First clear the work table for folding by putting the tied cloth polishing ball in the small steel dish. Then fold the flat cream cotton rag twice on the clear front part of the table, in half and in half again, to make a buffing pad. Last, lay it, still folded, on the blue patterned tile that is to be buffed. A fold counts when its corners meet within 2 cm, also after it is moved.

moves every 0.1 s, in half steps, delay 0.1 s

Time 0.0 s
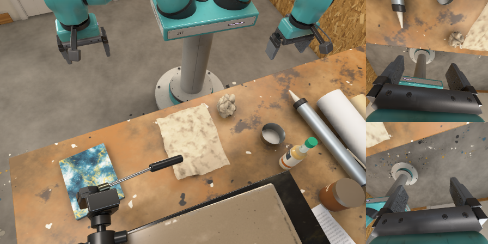C560 R439633378500600500405500468094 L584637391500600500405500467094

hold
L496504498
L486512495
L472526489
L456542481500502500500
L444556475
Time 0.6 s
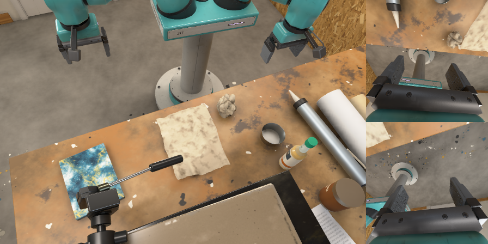C560 R439633378499600500405500468094 L578642389500600500405500468094

L437564473500502500500
L433566471
L430566470498502501500
L434568472
L437570473500502500500
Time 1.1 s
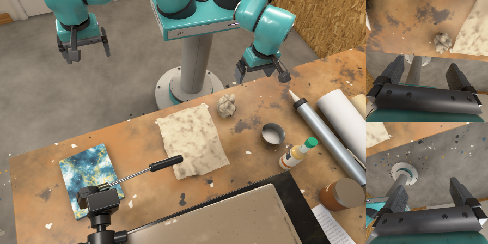C560 R439633378499600500405500468094 L560660381500600500405500469094

L448570477
L464568485500502500500
L480554493
L490540497
L499520498
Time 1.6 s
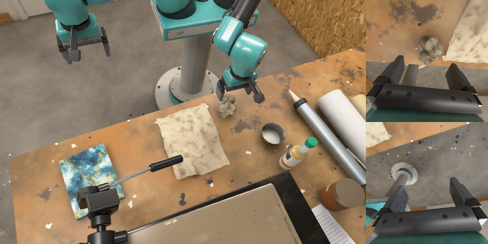C560 R439633378499600500405500468094 L551676378500600501404500471094

L500508500
hold
L500500500
hold
L500506500
L500514500500500500495
